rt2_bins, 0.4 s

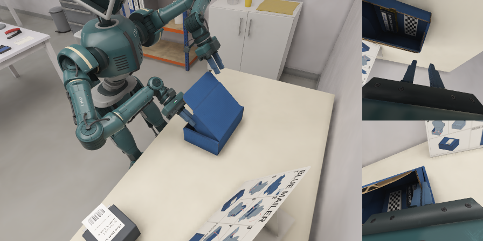R 518 -112 120, 86 -3 -51, -8 -99 -6, 2. L 512 116 233, 56 1 -83, -2 100 0, 31. Base. Camera 849 -643 762, -42 57 -71, 84 54 -6

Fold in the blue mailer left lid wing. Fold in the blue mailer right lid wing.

0 120 127 133 126 128 130 207 103 72 131 127 146 127 162 128 128 128
